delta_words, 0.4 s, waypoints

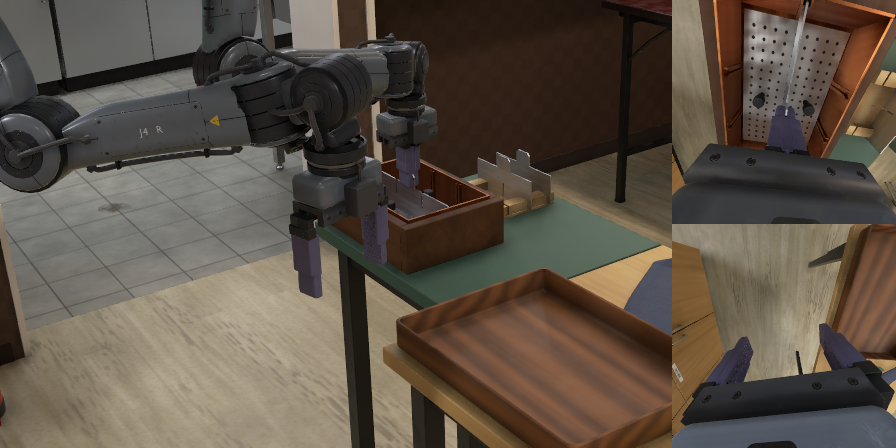R -27 547 1095, 0 100 0, 71 0 70, 94. L 82 705 1746, 0 100 0, 87 0 50, 1. Base. Camera 807, -3 41 91, 100 6 0

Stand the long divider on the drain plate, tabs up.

R right 0 L right 0 tipaway 0 open 12 B500500500
